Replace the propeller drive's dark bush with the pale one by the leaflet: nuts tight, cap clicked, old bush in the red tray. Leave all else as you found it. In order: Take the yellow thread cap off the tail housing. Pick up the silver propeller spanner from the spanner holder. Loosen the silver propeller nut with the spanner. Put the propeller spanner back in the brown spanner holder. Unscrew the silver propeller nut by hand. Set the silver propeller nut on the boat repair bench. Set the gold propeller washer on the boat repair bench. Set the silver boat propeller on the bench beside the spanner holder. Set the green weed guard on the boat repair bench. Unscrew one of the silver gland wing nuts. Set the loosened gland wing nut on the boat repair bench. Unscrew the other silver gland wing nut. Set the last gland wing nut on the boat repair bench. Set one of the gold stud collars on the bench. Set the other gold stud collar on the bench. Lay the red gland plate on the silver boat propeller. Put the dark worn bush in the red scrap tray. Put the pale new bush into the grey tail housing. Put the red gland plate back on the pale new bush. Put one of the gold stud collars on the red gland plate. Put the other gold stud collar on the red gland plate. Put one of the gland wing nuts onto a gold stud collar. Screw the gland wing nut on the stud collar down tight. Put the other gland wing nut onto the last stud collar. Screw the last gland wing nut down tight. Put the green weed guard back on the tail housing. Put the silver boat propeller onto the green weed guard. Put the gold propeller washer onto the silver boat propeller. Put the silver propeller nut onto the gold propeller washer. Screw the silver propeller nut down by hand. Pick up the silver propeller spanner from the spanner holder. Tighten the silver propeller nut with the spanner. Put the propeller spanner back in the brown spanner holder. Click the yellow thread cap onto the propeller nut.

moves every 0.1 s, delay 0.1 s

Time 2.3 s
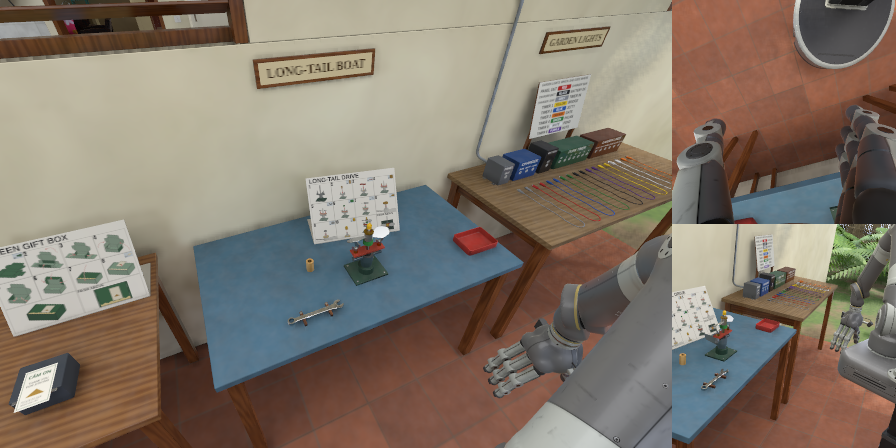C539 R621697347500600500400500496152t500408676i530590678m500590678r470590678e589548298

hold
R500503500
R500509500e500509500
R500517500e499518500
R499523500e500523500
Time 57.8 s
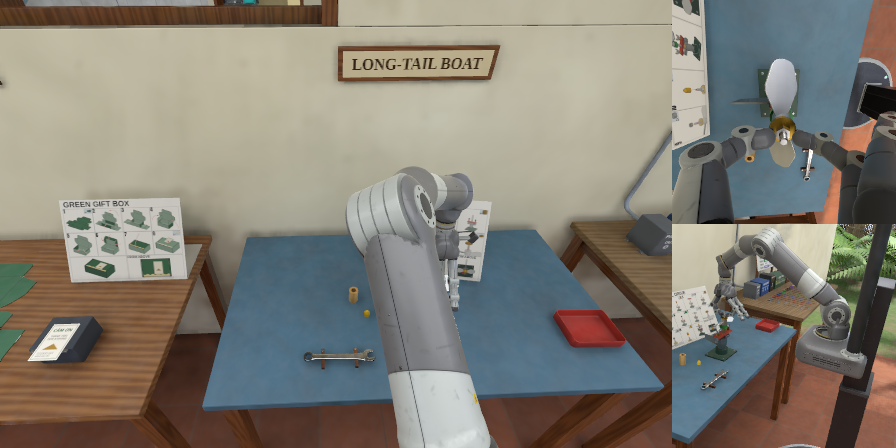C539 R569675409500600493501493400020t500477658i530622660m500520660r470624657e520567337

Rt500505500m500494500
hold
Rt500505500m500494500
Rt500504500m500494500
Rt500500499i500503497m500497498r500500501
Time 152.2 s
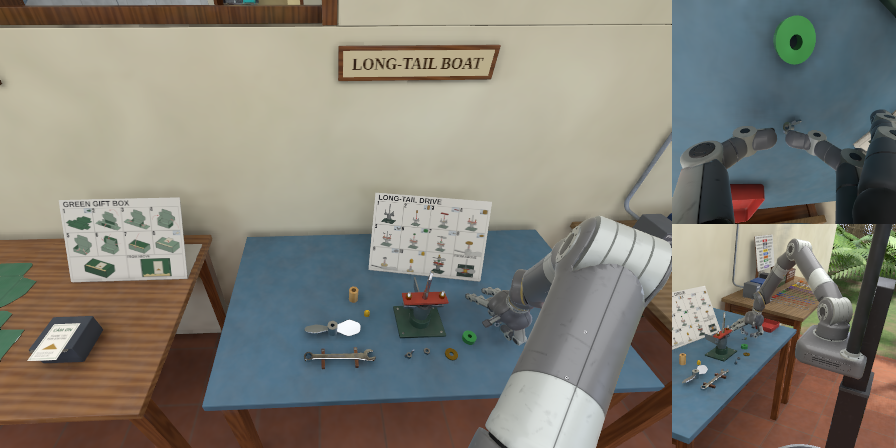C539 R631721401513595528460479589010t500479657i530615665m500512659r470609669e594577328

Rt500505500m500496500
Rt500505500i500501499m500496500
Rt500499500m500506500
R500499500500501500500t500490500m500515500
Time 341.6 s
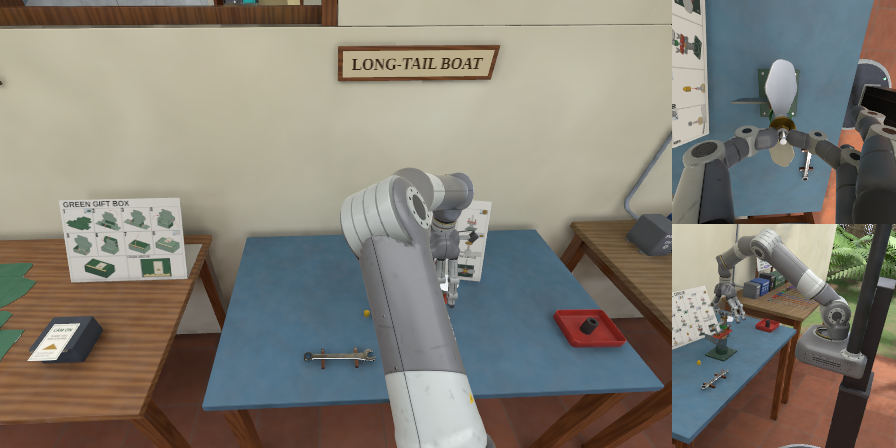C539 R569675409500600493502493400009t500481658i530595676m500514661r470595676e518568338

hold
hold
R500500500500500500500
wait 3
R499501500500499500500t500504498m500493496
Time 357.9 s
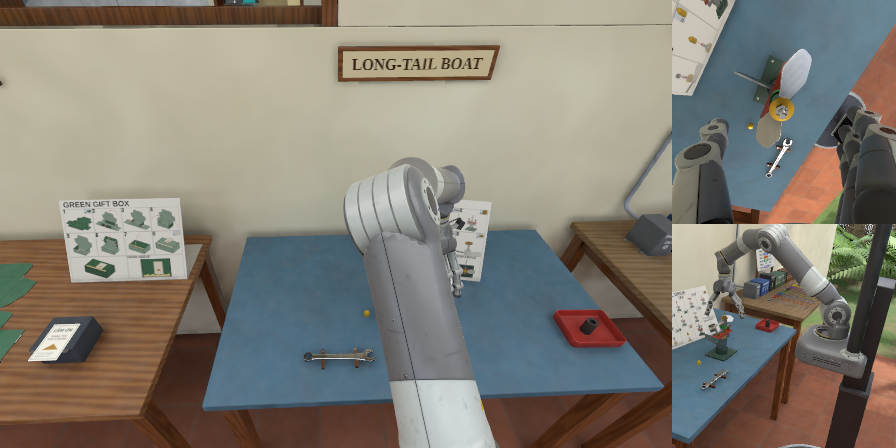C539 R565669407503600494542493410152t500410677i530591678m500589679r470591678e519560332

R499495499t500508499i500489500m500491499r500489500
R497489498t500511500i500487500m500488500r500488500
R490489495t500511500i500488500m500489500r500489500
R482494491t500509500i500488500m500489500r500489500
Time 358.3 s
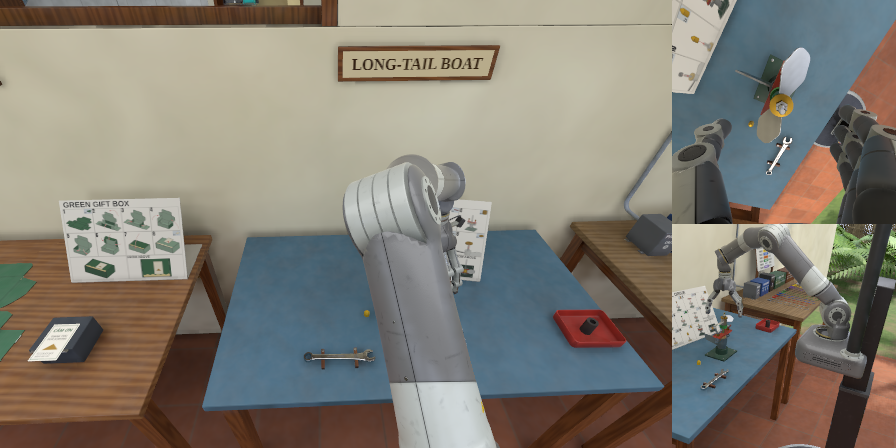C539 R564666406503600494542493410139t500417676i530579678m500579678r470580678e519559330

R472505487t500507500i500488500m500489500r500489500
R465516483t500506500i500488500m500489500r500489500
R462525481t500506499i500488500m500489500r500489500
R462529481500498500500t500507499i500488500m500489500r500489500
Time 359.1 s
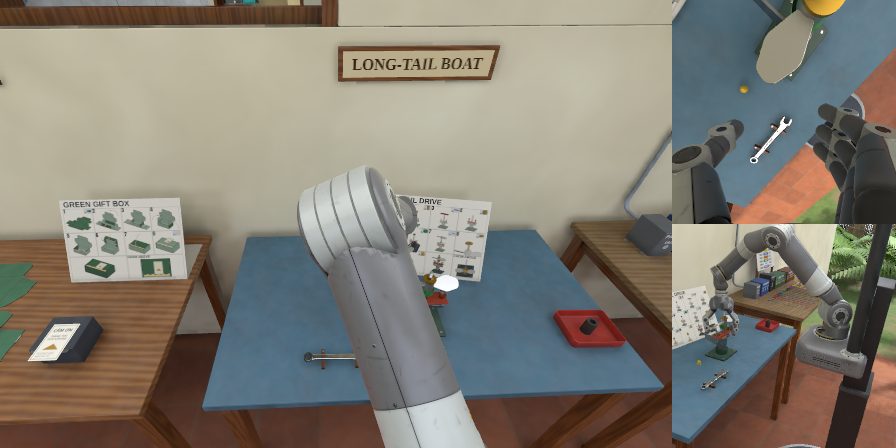C539 R536682392505600495565493424096t500434676i530551678m500553678r470554678e506555321

R482516490500465501500t500511500i500488500m500488500r500488500
R483514491501465501500t500511500i500488500m500488500r500488500
R484513492501465501500t500511500i500488500m500488500r500488500
R484513492500465501500t500512500i500488500m500488500r500488500
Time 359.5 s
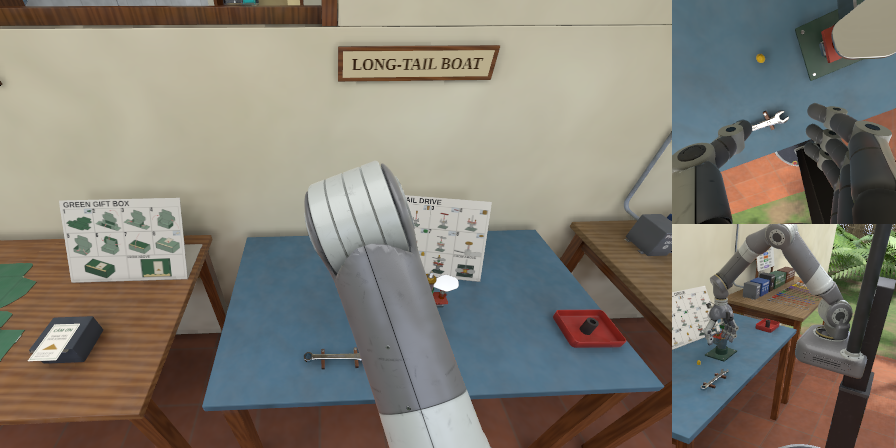C539 R528689388505600498595494469070t500446676i530537678m500539678r470540678e508553319

R484513492500466501500t500512500i500494500m500488500r500487500
R485513492500466501500t500512500i500495500m500494500r500494500
R485512492500465501500t500512500i500496500m500495500r500494500
R485512492500465501500t500512500
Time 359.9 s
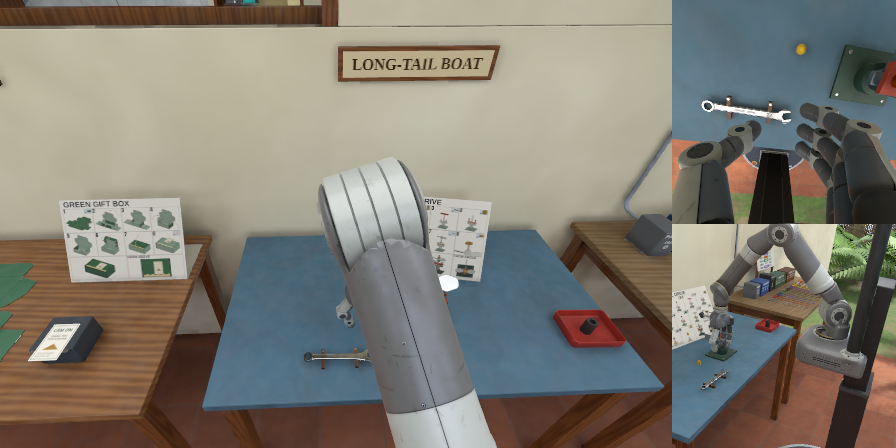C539 R521694385505600501597495523046t500458676i530528678m500527678r470528678e511551319

R485512493500465501500t500512500
R485513493499465501500t500503499i500498499m500498499r500498499
R485514492499466501500t500501500i500499500m500500499r500500499
R485515492499466501500t500501500
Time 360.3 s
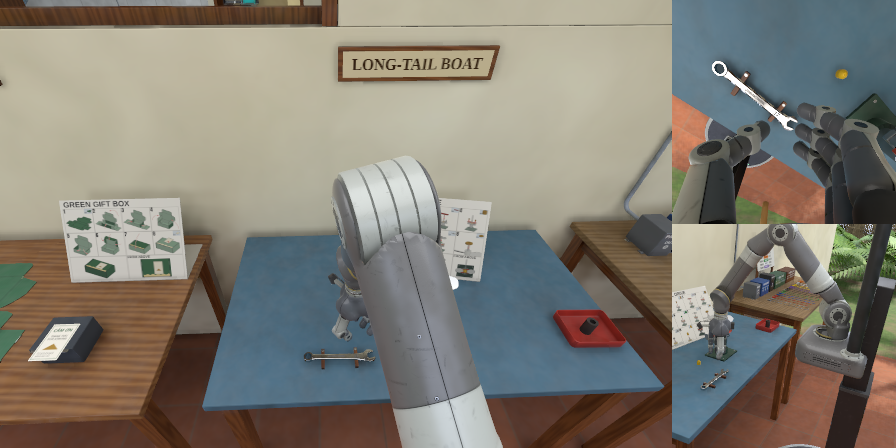C539 R514700381503600502572497570033t500468676i530525678m500525678r470525678e514551321

R484516492499465501500t500505499i500499500m500499500r500499500
R483518492499465501500t500508498i500497499m500497500r500497500
R484520492499468501500t500508498m500496500r500496500
R486521493500471501500t500499501i500501501m500501501r500501501
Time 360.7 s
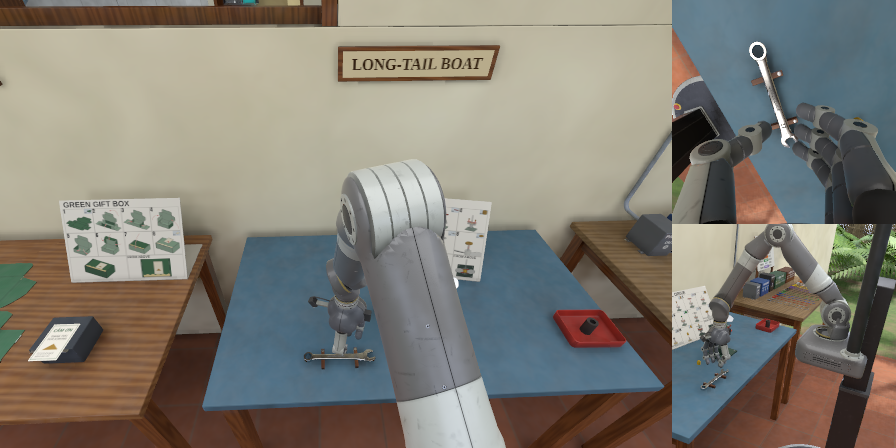C539 R507708378501600501526499597028t500473675i530524677m500524677r470524678e517554325

R490518495500478501500t500498502
R495514497500487500500
R498508499500494500500i500501500
Rm500501500r500501500
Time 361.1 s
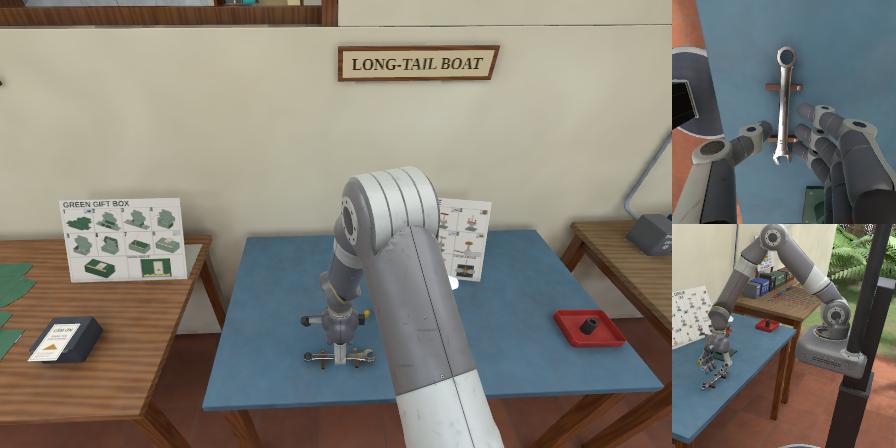C539 R504715376500600501498499600029t500472676i530525678m500525678r470525678e517559330

hold
R501500500500500500500
hold
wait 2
R500507501
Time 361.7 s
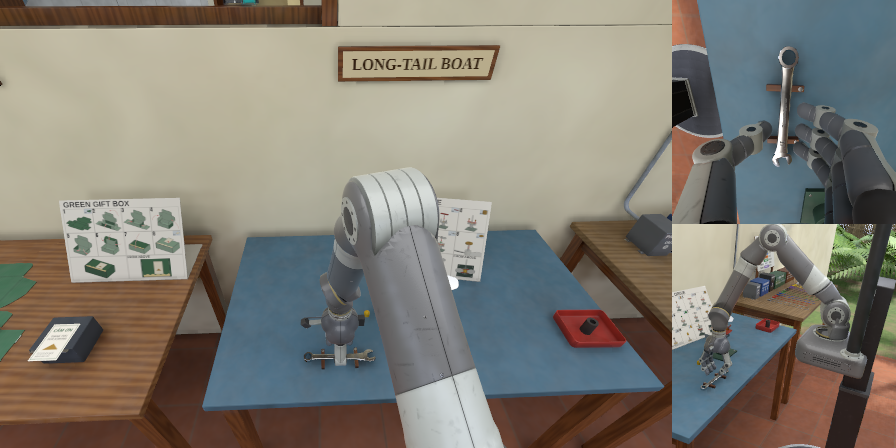C539 R504716376500600501496499600030t500472676i530525678m500525678r470525678e517559330

R500515502
R500519502
R500518500
R500514500
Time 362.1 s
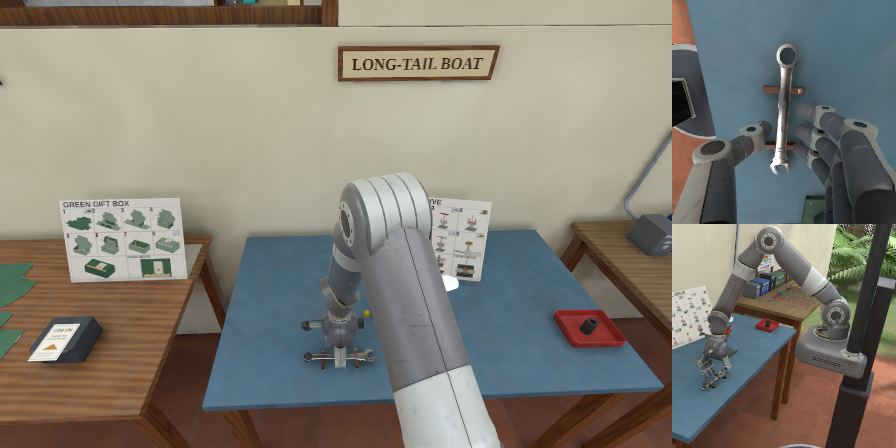C539 R504721376500600501496499600030t500472676i530525678m500525678r470525678e516563333

R500509500
R501505500
hold
R500500500
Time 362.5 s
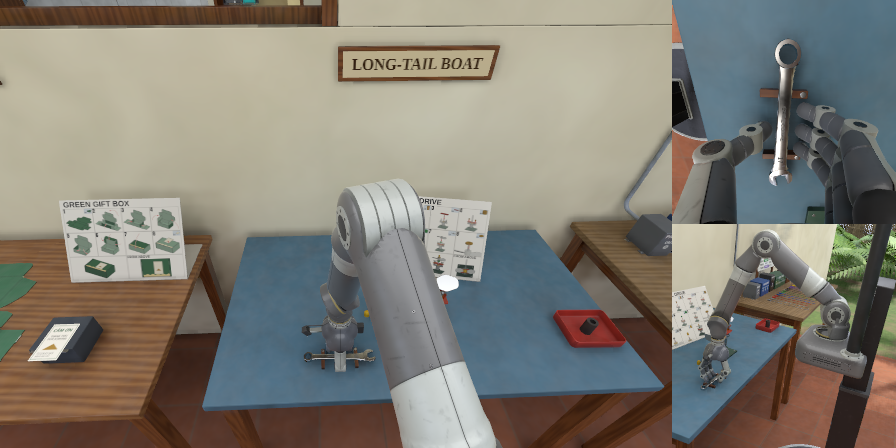C539 R504726376500600501496499600030t500472676i530525678m500525678r470525678e516567336

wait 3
Rt500506500i500495500m500494500r500494500
hold
Rt500506500i500495500r500494500
Rt500506500i500495500m500494500r500494500
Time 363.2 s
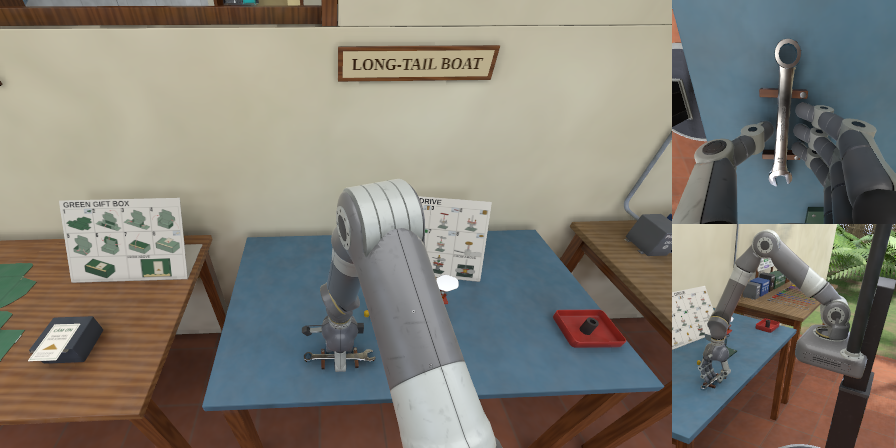C539 R504726376500600501496499600024t500475676i530522678m500522678r470522678e516567336

Rt500506500i500495500m500494500r500494500
Rt500501500i500495500m500494500r500494500
Rt500502499i500499499m500499499r500499499
Rt500512495i500495498m500495497r500495497
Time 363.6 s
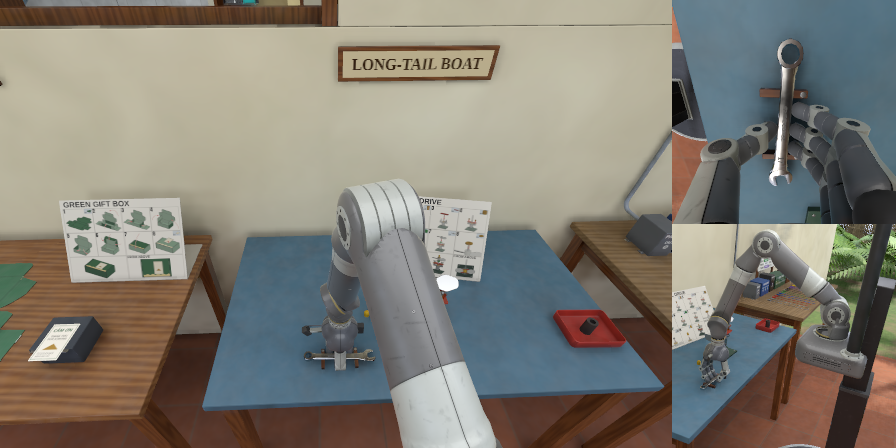C539 R504726376500600501496499600015t500479677i530518679m500517679r470517679e516567336

Rt500522490i500491496m500490495r500491495
Rt500529486i500487495m500486494r500486494
R500498500t500527487i500486495r500486495
R500495500t500526488
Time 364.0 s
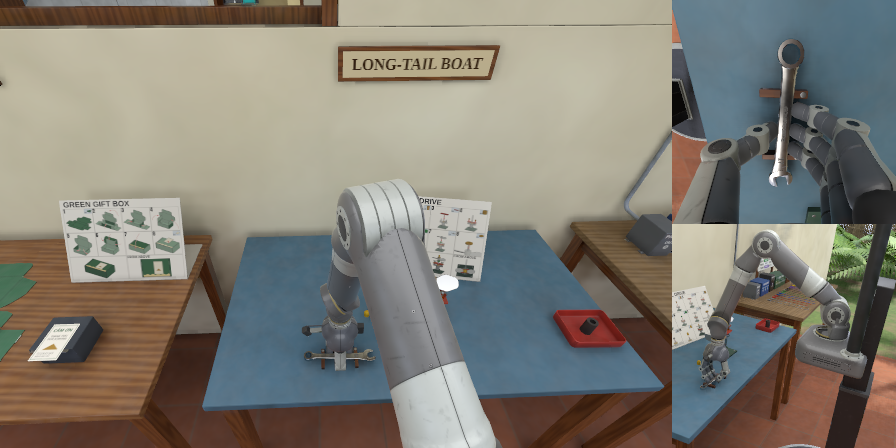C539 R504726376500600501496499600012t500481675i530517678m500516678r470516678e516567336

R500488500t500525488
R501480500
R506471500
R515464501
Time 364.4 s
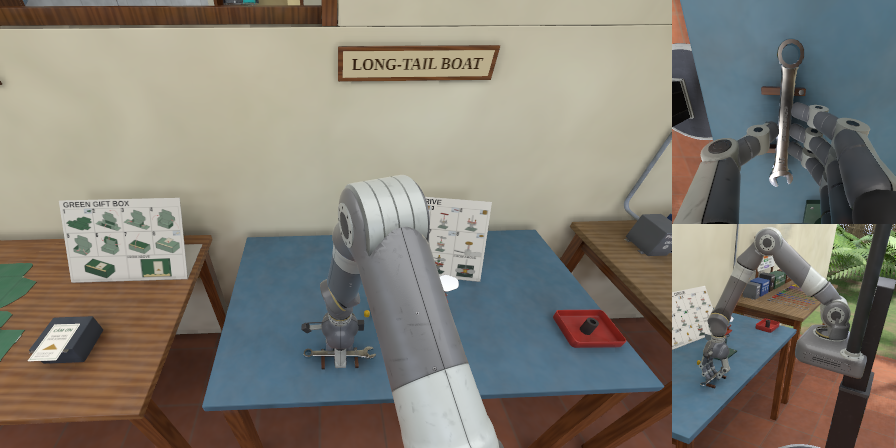C539 R504721376500600501496499600012t500482675i530517678m500516678r470516678e517563333

R524461502
R531461503
R536463503500497500500
R538464503500493500500
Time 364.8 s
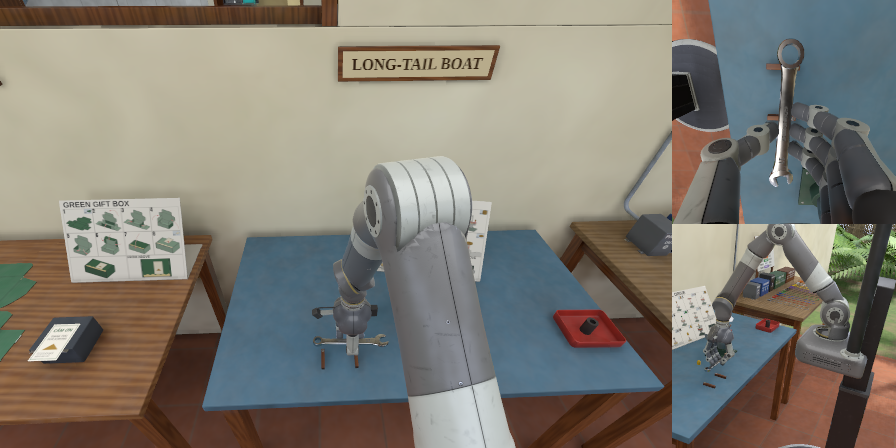C539 R513705377500600501496499600012t500482675i530517678m500516678r470516678e525552325

R538465503500487500500
R537465504500477500500
R536466503501470500500
R535468503501467500500
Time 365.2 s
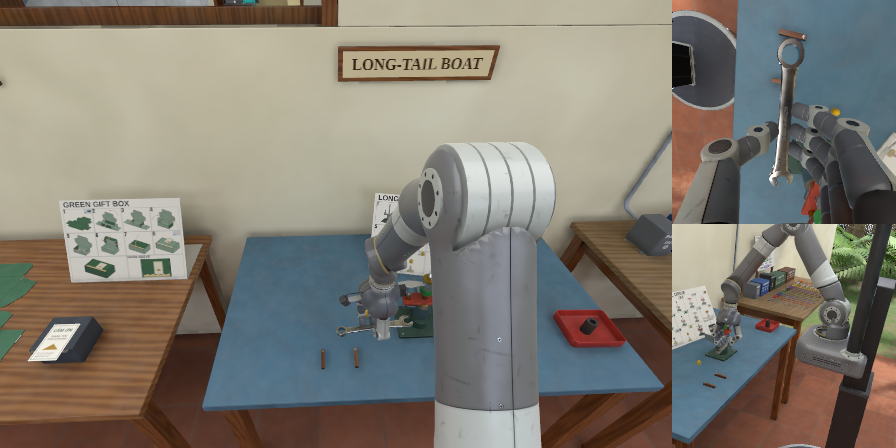C539 R528691379499600502480497598012t500482675i530517678m500516678r470516678e538543315

R534470503501466501500
R533470503501466501500
R534472503501467501500
R535474503501469501500
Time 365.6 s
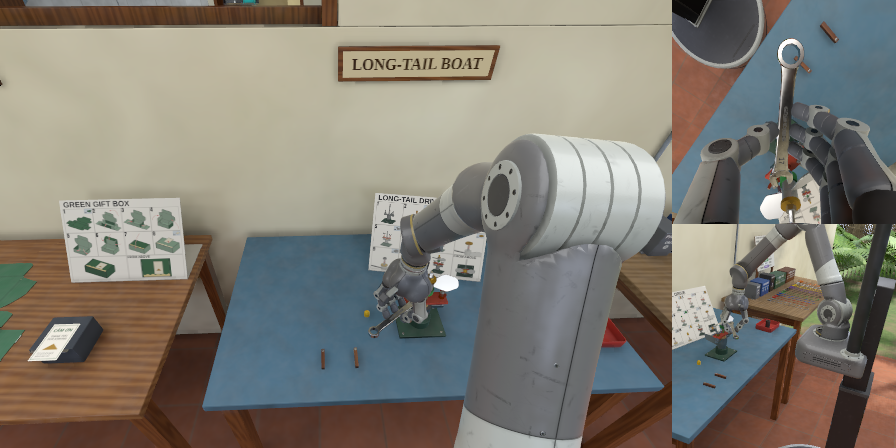C539 R545675380496600504431495572012t500482675i530517678m500516678r470516678e549538306

R533482503500474501500
R527493503500482501500
R518505502500488500500
R509513501500492500500
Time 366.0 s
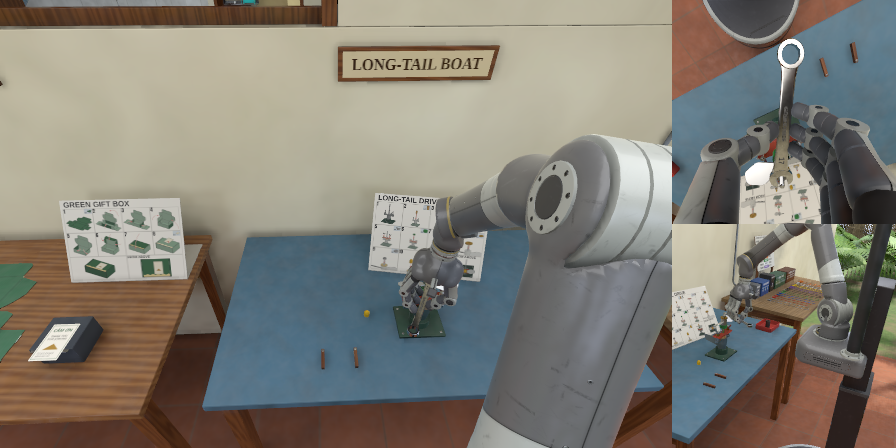C539 R559667381493600503409493540012t500482675i530517678m500516678r470516678e557537302

R503515500500496500500
R501513500
R500508500
R500504499
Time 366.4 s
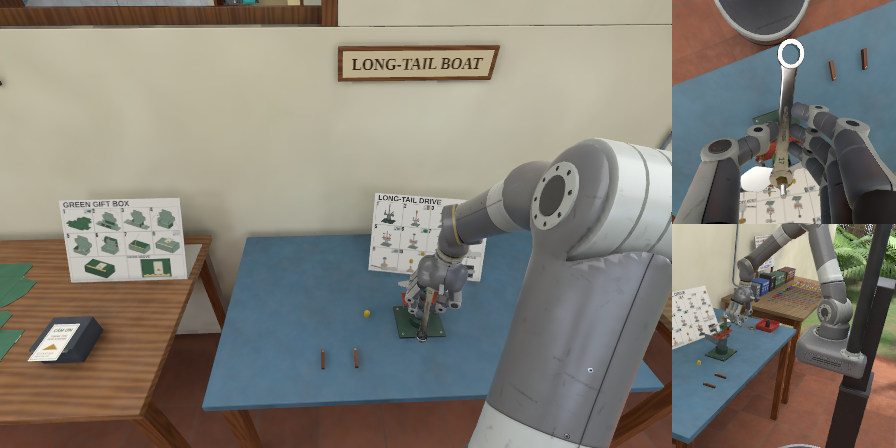C539 R561673382493600502406492533012t500482675i530517678m500516678r470516678e560540306

hold
hold
hold
hold
R501499503
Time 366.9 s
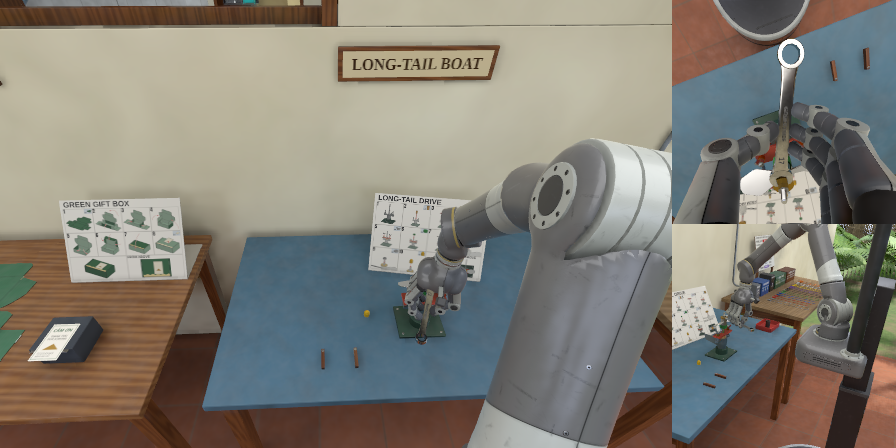C539 R561674382493600502406493533012t500482675i530517678m500516678r470516678e560540306

R501499505500499500500
R501499506
R501499506
R501499506
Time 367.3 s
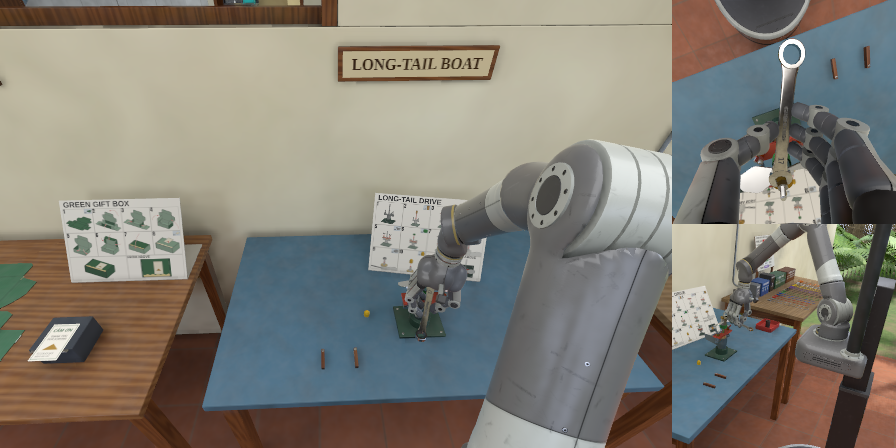C539 R562674384493600502406493532012t500482675i530517678m500516678r470516678e560541307

R500500505
R500500505
R501499505
R501499505
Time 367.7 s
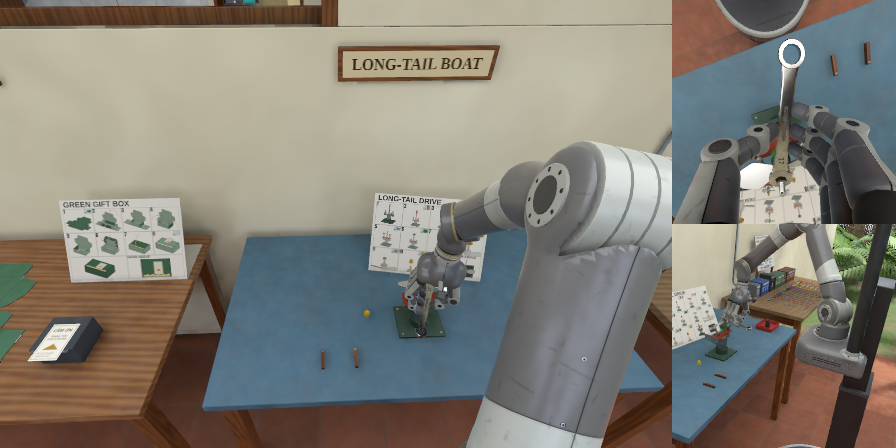C539 R562674386493600502406493532012t500482675i530517678m500516678r470516678e561542309

R500500504
R500500502t500524489i500485494r500485494
hold
hold
hold
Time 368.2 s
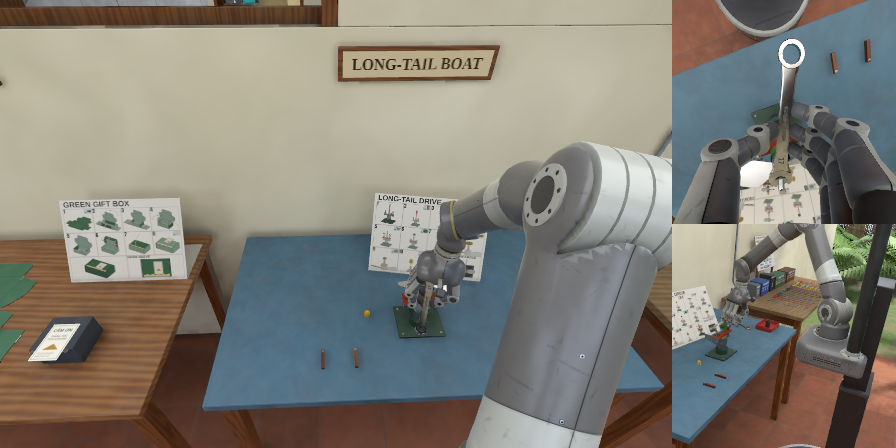C539 R562674387493600502406493532012t500481675i530517678m500516678r470516678e561542310

hold
R495499503500506500500
R490499505500513500500
R489499506500515500500
R489499506500515500500
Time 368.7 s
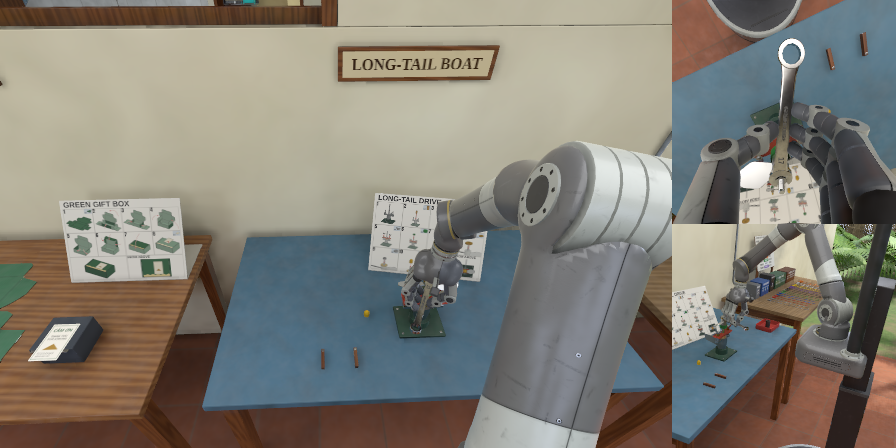C539 R560674388493600503409493541012t500481675i530517678m500516678r470516678e559542311

R490500507500515500500
R491500507500514500500
R491499507501513500500
R491499508501513500500
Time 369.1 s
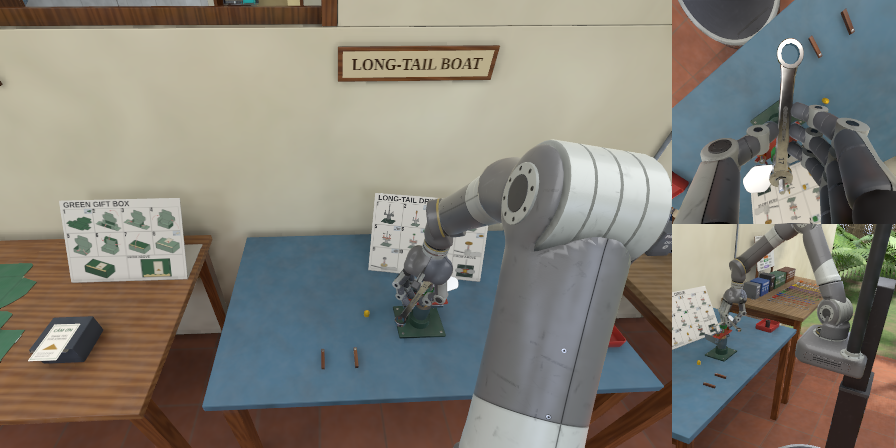C539 R556674391494600504421493560012t500481676i530516678m500516678r470516678e556542312

R492500508500513500500
R492500508500512500500
R493500509500512500500
R493499509500511500500
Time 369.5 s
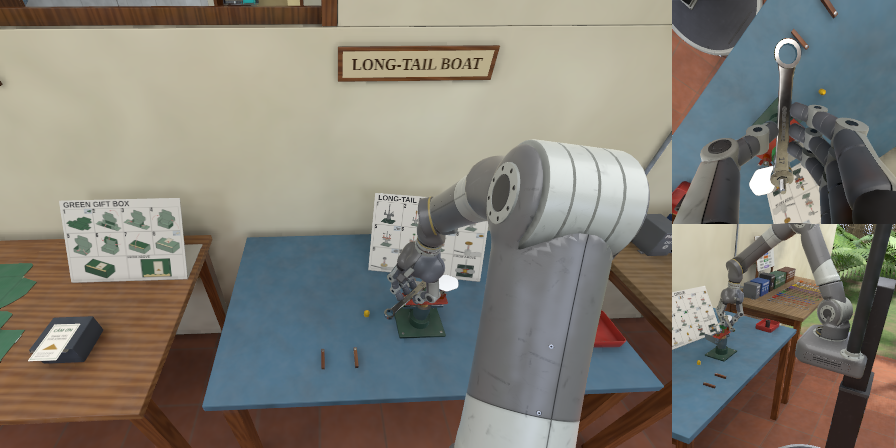C539 R552674393495600505434493574012t500481676i530515677m500516678r470516678e553543313

R493499509501508500500i500489495m500487495
R494500509501506500500
R495500509500506500500
R495499509500506500500
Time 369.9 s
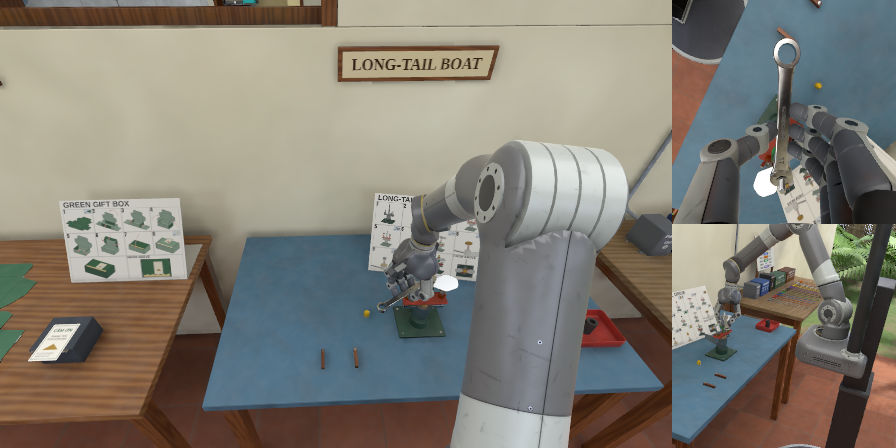C539 R550674396496600506444493583012t500480676i530515677m500515677r470515678e550544316

R495499508501506500500
R496499507501505501500
Rt500527488m500490496r500487495
Ri500492497
